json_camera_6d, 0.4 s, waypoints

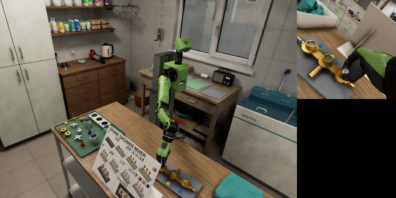R 90 384 1155, -4 88 47, -52 38 -77, 17, tips 15 30 124, 24 60 125, 6 63 125, -10 43 56. Base. Camera 1775, 3 -88 -47
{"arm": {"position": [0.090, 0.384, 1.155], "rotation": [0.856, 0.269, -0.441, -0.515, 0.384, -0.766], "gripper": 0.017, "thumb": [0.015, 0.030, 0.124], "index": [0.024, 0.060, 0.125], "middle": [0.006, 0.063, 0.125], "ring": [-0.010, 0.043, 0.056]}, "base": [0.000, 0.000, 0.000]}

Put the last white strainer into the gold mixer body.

{"arm": {"position": [0.090, 0.383, 1.154], "rotation": [0.856, 0.272, -0.441, -0.516, 0.384, -0.766], "gripper": 0.027, "thumb": [0.015, 0.023, 0.124], "index": [0.024, 0.067, 0.126], "middle": [0.006, 0.070, 0.125], "ring": [-0.010, 0.043, 0.056]}, "base": [0.000, 0.000, 0.000]}
